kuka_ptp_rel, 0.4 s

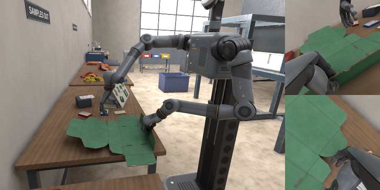R joints 88 31 -124 66 113 -41 45, 626 -155 106, -50 1 -87, 87 -1 -50, 72, tips 17 2 123, 28 91 124, 6 91 125, -17 91 121. L joints -11 22 -41 110 -6 -48 47, 433 61 53, 1 -27 -96, -100 9 -3, 0, tips 17 -33 122, 23 -47 123, 6 -47 122, -13 -46 120. Torso joints 792. Base. Camera 697 970 563, -23 -93 -30, -97 23 4

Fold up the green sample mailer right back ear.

R: PTP_REL {A1 -9.71, A2 -6.67, A3 4.10, A4 -14.78, A5 -1.14, A6 -0.90, A7 -5.37}
R: GRIP(72.1)
L: PTP_REL {A1 0.25, A2 -0.17, A3 0.02, A4 -0.56, A5 0.04, A6 0.28, A7 0.00}
